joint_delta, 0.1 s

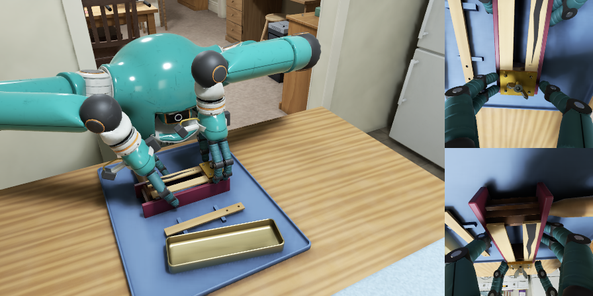R joints 135 90 -85 117 -59 69 57, 481 -163 34, 2 43 -90, -100 7 1, 72, tips 0 -49 146, 12 40 147, -12 41 147. L joints 144 38 -79 88 -71 94 -101, 488 -50 58, 1 -1 -100, -100 4 -1, 67, tips 0 43 146, 12 -42 146, -12 -41 146. Torso joints 237. Base. Camera 1054 -324 531, -73 39 -56, 48 88 -1

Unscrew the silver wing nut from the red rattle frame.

R498500498502497498501516t500487503i500519503m500520503 L500500500500500500500501t500500500i500500500m500500500
